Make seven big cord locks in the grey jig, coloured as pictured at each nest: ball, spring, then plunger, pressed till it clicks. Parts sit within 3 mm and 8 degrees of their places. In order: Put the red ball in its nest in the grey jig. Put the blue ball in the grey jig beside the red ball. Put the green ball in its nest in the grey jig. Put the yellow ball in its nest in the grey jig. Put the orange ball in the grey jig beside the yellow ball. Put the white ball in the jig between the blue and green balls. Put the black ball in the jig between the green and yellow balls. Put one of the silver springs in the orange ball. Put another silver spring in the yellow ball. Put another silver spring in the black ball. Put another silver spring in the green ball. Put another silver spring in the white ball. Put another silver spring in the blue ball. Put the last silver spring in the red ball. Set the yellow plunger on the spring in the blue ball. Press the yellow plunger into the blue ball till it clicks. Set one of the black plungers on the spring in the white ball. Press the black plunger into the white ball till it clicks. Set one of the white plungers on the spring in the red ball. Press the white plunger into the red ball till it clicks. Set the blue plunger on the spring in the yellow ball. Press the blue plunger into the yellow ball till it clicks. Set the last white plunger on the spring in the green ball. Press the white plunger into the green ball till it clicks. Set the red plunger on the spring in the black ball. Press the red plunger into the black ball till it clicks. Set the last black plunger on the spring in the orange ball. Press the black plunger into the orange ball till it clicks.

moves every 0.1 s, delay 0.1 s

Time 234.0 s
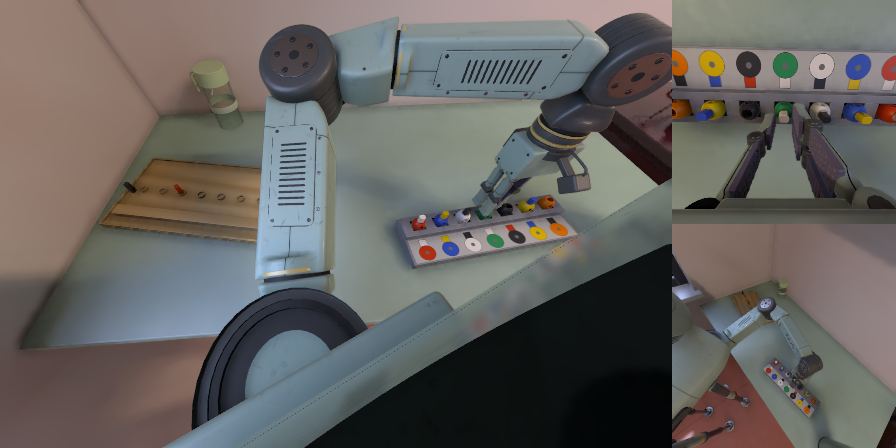C557 R578591319500600500402500480021e489541328 E473557

R500491499
R500493497
hold
hold
hold
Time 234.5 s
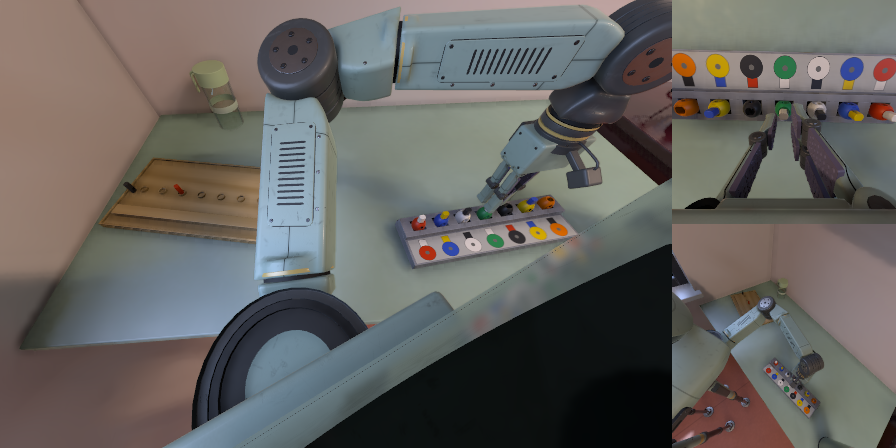C557 R578588318500600500402500480018e489539328 E473557

R500500500500500500482
hold
hold
hold
hold
hold
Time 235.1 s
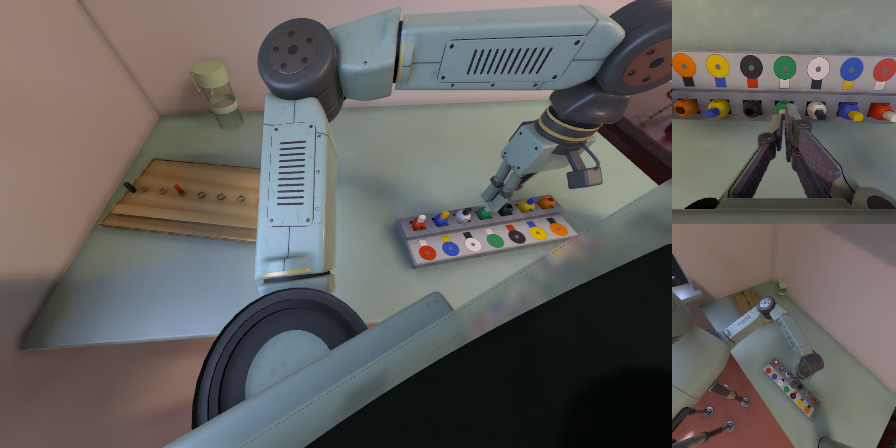C557 R578588318500600500402500480000e489539328 E473557

R500501500
R500504500
R500507500
R500510500
R500513500
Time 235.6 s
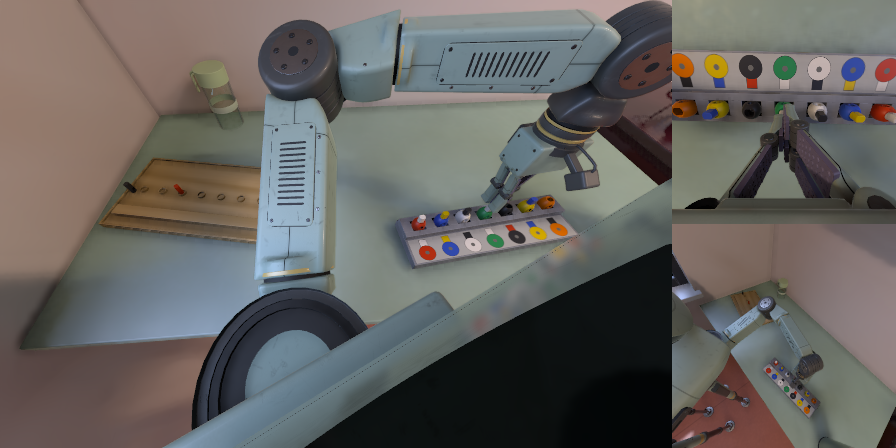C557 R578589318500600500402500480000e489539328 E473557

R500517501
R500519501
R500520501
hold
R499513502
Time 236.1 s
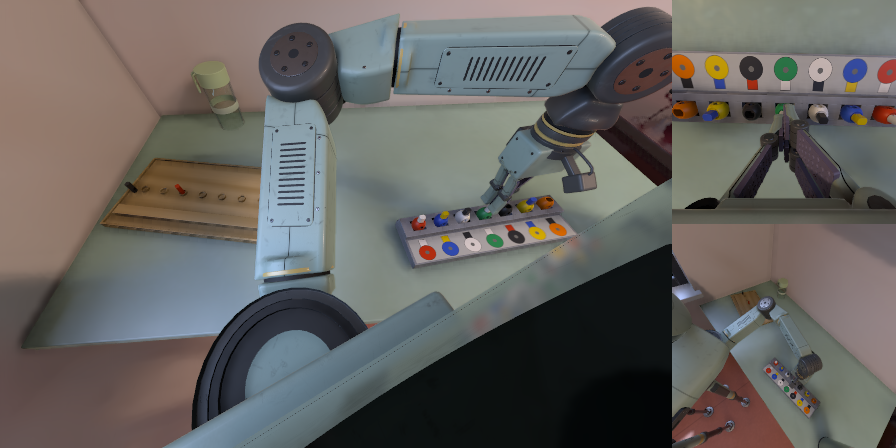C557 R579590318501600501402501480000e489540329 E473557

R499506502
R500498501
R500492501
R500492500
hold
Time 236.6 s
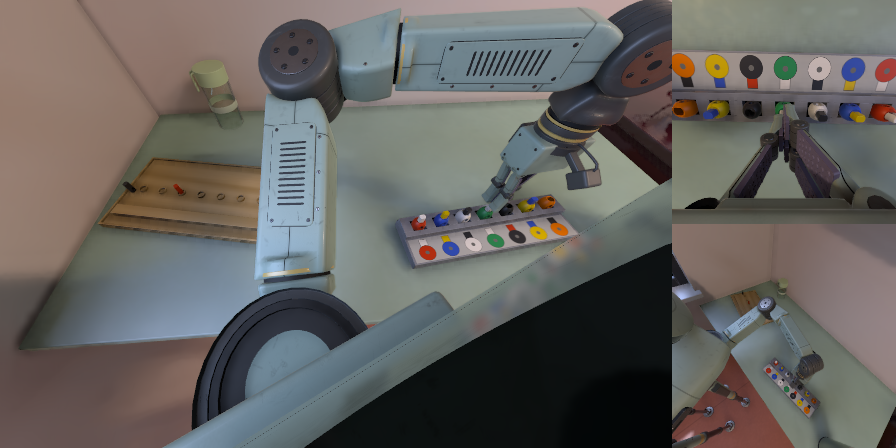C557 R578588318500600500402500480000e489539328 E473557

hold
hold
R495496501500499500518
R487492501500498500500
R474490503500497500500
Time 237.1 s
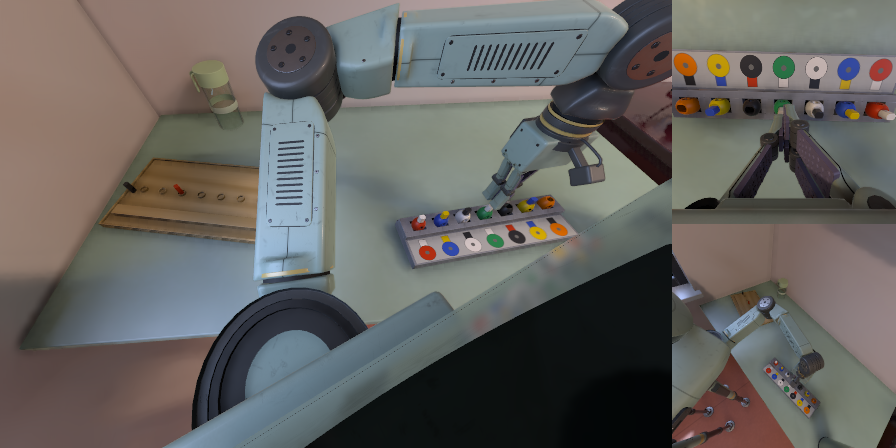C557 R577586318500600500402500479000e488539327 E473557

R463491505500496500500
R453494506500496500500
R447498506500496501500
R445500507500496501500
R444501507499495501500
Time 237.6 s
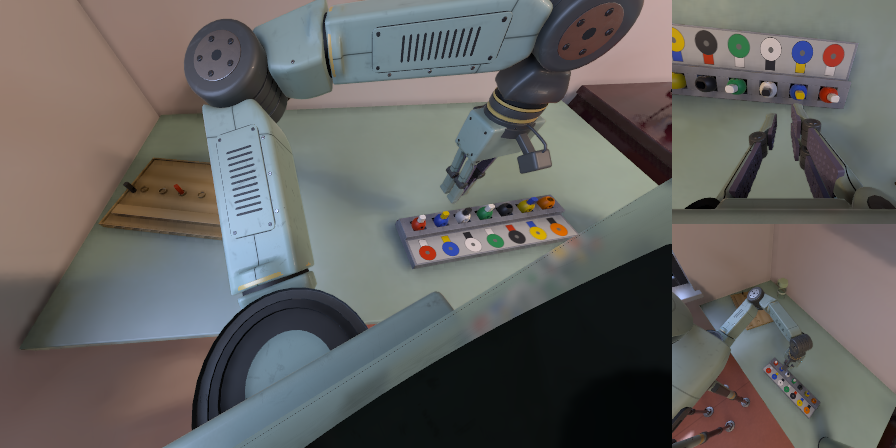C557 R555583321500600501404500472018e469538324 E473557

R444501507499495500500
R444500506500496501500
R444500507500496501500
R445500507499496501500
R444500507499495501500e454506464
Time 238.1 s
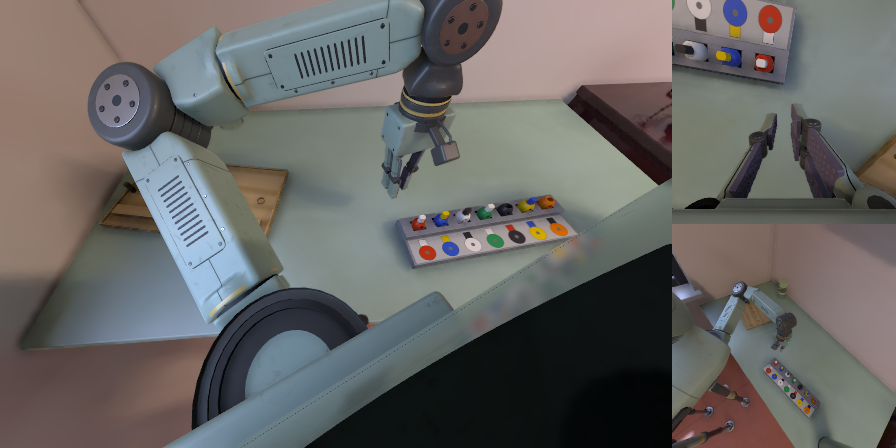C557 R526583324501600501407501464018e442545314 E473557

R443500507500495501500e456499456
R445500506500496501500e461501456
R445501506500496501500e466498453
R444501507500496500500e470499452
R444500507500495500500e474494449
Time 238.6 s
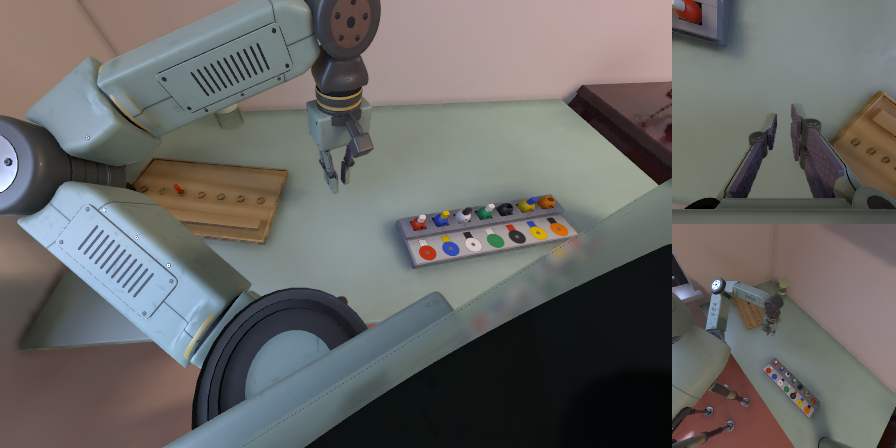C557 R497583327500600500410500457018e420547292 E473557

R445500507500495501500e480499456
R445500507500496501500e484498457
R446500506500496501500e488497459
R444499507500495501500e489501464
R444500507500495501500e491505470
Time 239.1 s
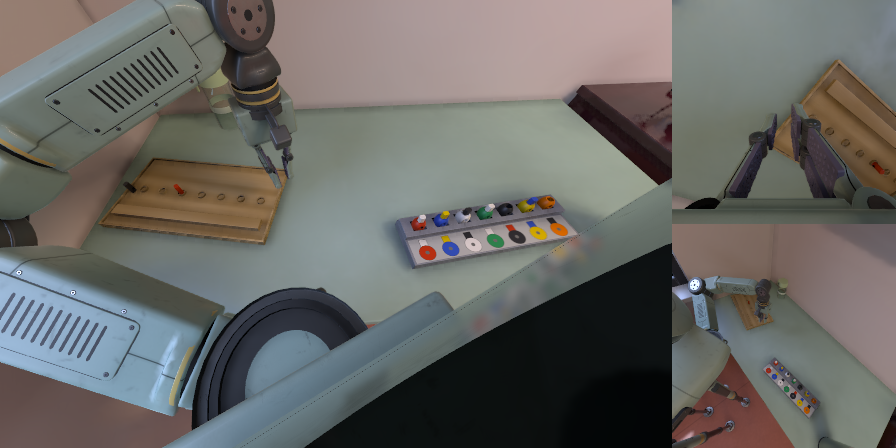C557 R468583331500600500413500450018e410546269 E473557

R445500507500496500500e495497469
R445500506500496501500e498494473
R445499506500496501500
R445500507500496501500
R444501508500495500500e497506490
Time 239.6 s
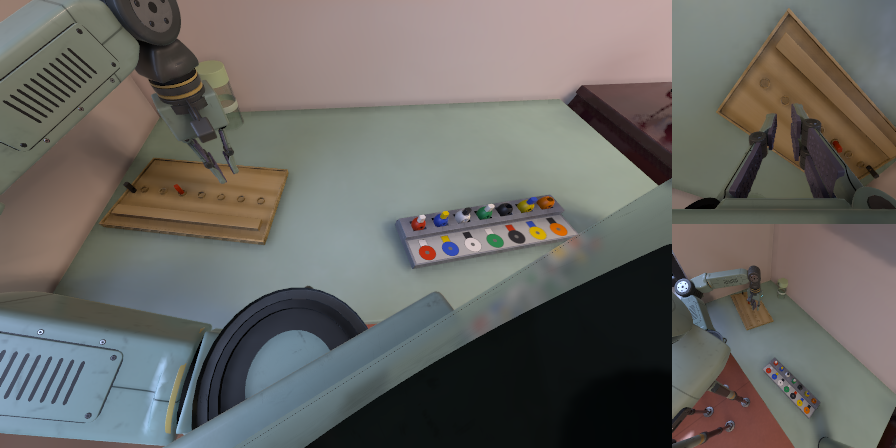C557 R439583334501600500417500444018e407547254 E473557

R446505507500495501500e501494488
R446508507501496501500e502493490
R450514506501496501500
R457520506500496501500
R470519505500496501500
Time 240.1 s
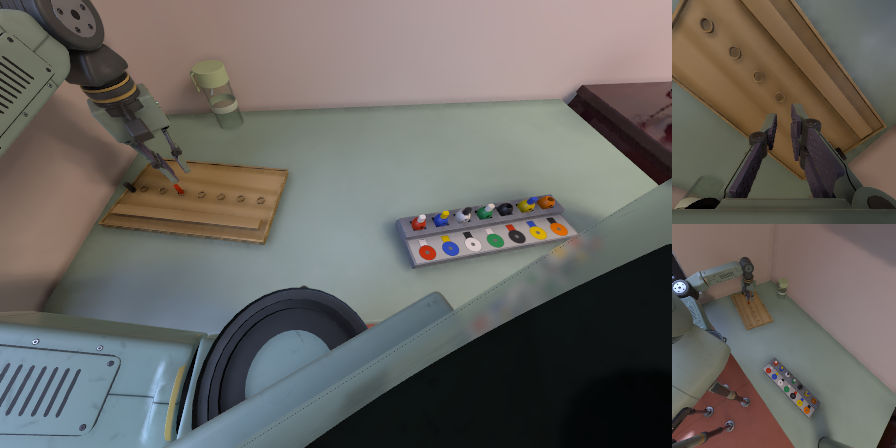C557 R412587337501600500422501437018e406547249 E473557

R482512504
R492506502
R498502501
hold
hold
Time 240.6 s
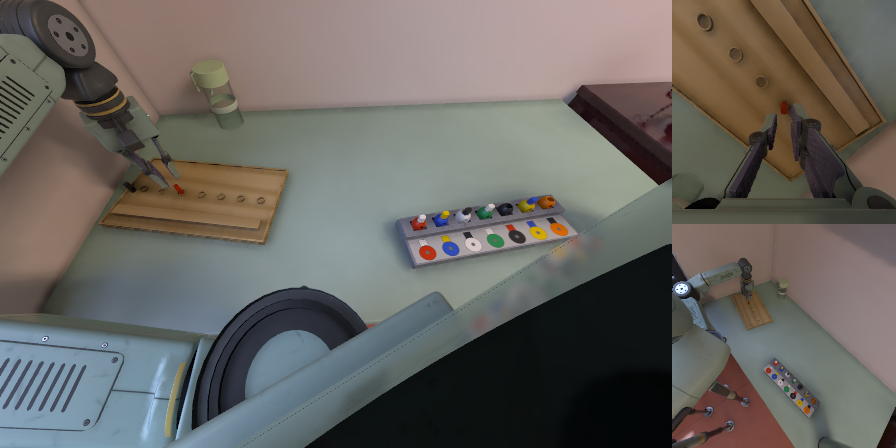C557 R405592338500600500424500435018e405551250 E473557

R501500500500499500500
R500501500
R500505500
R500509500500499500500
R501512500
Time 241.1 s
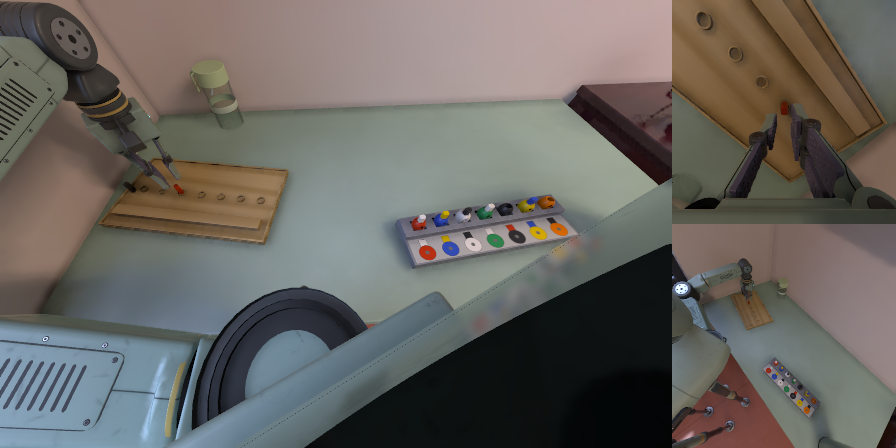C557 R405593338500600500425500434018e405551250 E473557

R501513500
R500511500
R499508500
R500504500
hold
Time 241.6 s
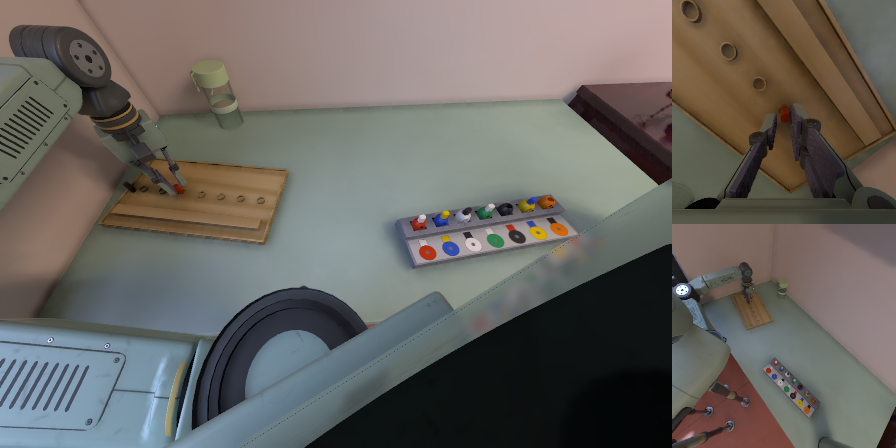C557 R405598338500600500425500434018e404554249 E473557

hold
hold
R500500500500500500482
hold
hold
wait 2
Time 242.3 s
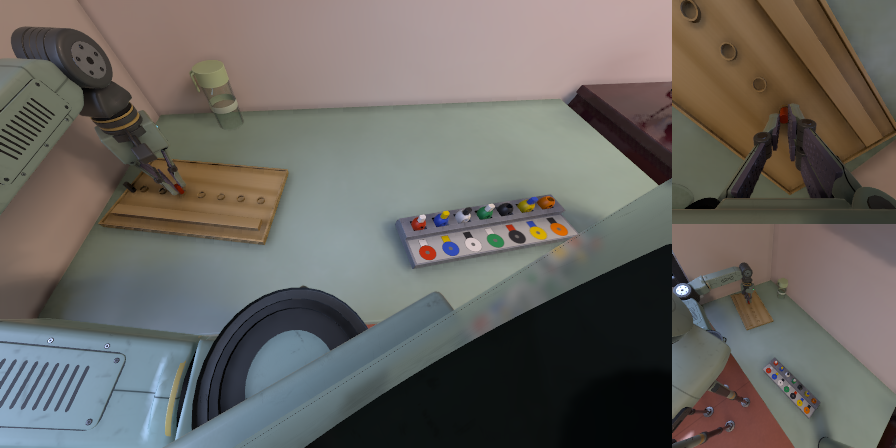C557 R405598338500600500425500434010e404554249 E473557

hold
hold
hold
hold
hold
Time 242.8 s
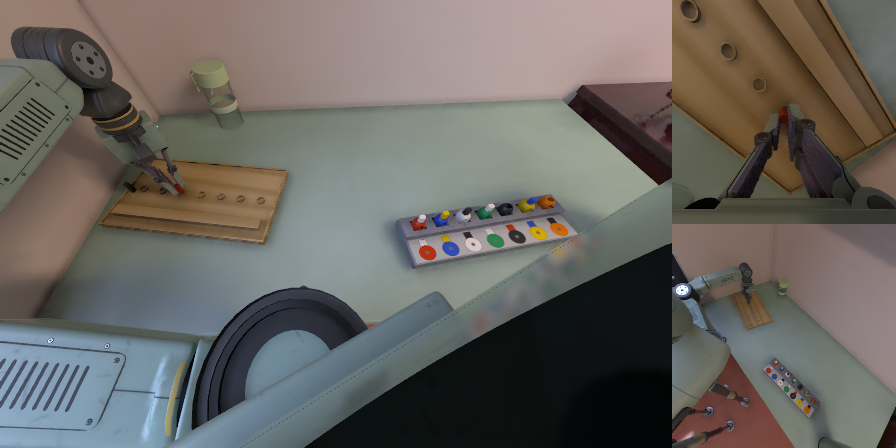C557 R405598338500600500425500434009e404554249 E473557

R500493500
R500484500
R501473500
R503468500500499500500
R512467499500497500500
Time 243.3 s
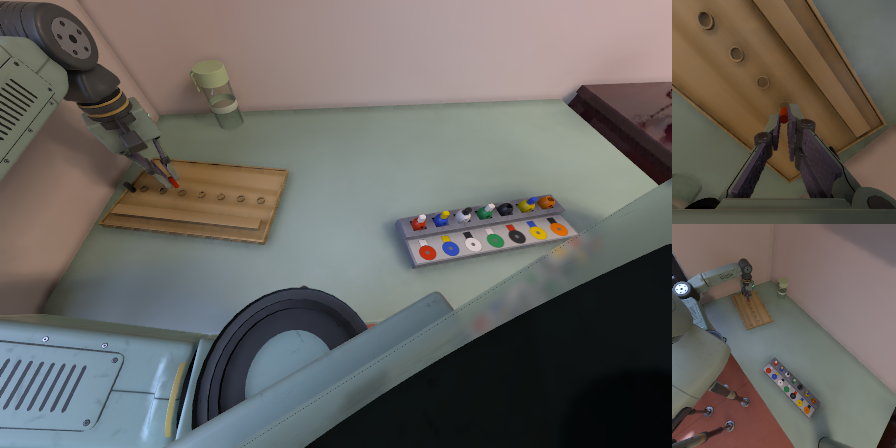C557 R406589338500600500425500433009e406549250 E473557

R523471497500494500500
R537480496500492500500
R547490495500491500500
R554498495499491500500
R556500495500492499500e506486502
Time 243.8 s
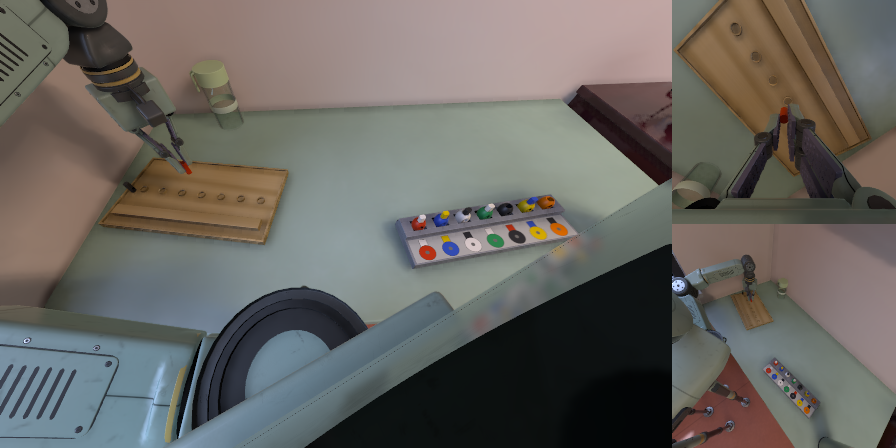C557 R422580336499600500434500425009e408543250 E473557

R558501494500492499500
R557500494500491499500
R558500494500491499500e502499517
R559500494500491499500e503499521
R557501494500491499500e503501526
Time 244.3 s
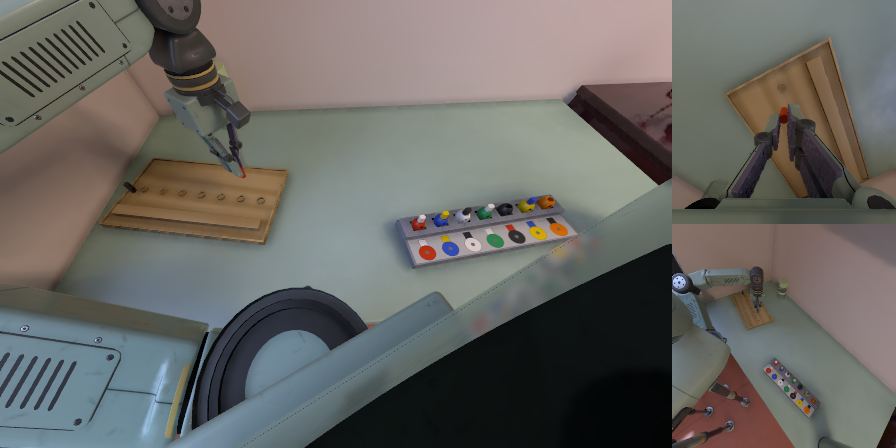C557 R452580333499600501446500416009e411537254 E473557

R557500494499491499500e506498529
R557500495500491499500e507501534
R558501495500491499500e510502539
R557500495500492499500e512504543
R557500494500492499500e516505547
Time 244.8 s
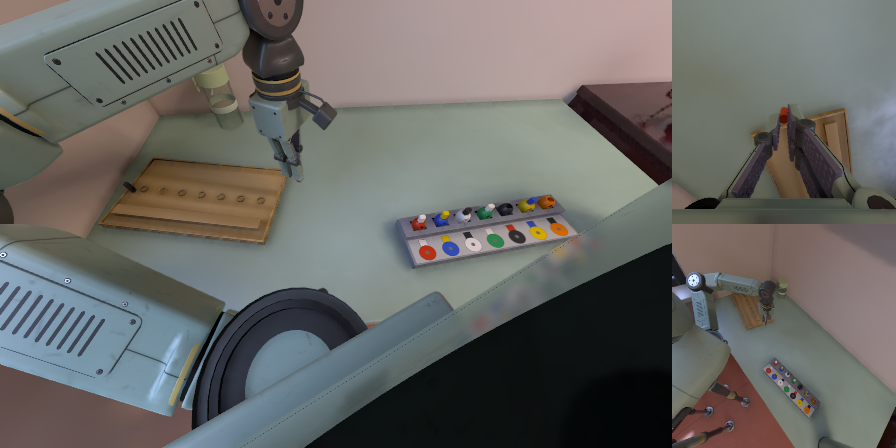C557 R481580330499600500461500408009e415536270 E473557

R558500494500491499500e521501546
R557501494500491499500e526498544
R558500494500491499500e532498546
R557500495500491499500e535502547
R557500495500491499500e540505547
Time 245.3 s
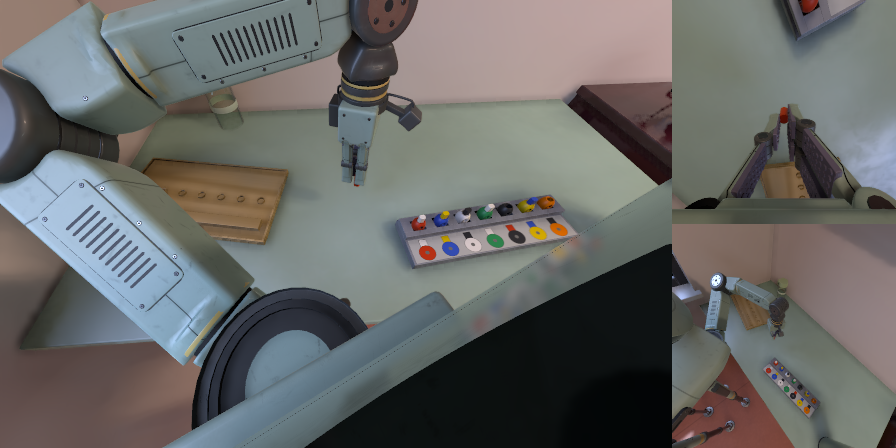C557 R511580327499600500475500403009e427536294 E473557

R557500494500491499500e544502542
R557500494500491499500e547501538
R557500494501491499500e549500534
R556500495501491499500e552503531
R556500495500491499500e554503527
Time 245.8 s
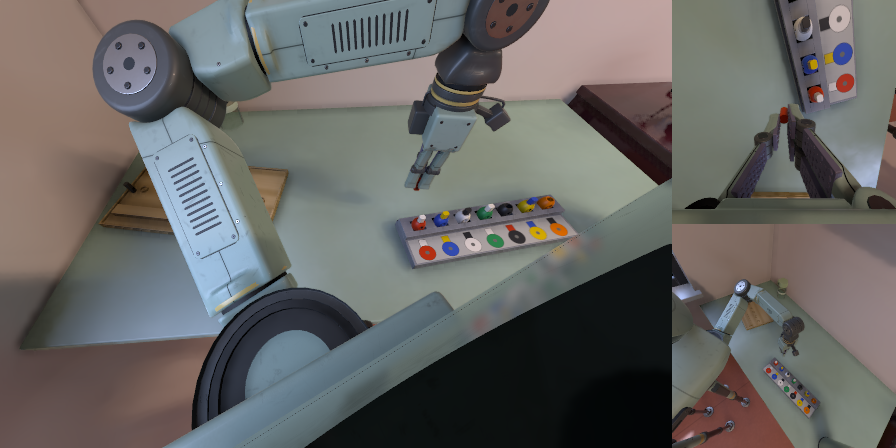C557 R541580324499600500492500400009e451536315 E473557

R557500495500491499500e555501521
R558501494500491499500e558505519
R557502494501492499500e557505514
R555504495501492499500
R551506496501491499500
